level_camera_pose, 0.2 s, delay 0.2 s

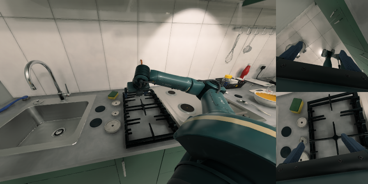R -14 291 491, -15 81 57, 97 0 26, 110. L -456 293 -78, -17 98 13, 64 1 77, 110. Base. Head -42 29. Camera 466, 0 49 87, 100 0 0
R497573373485581557597500526110 L386573230483598513564501577110 B500500500 E500500

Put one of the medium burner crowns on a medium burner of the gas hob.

B542539558
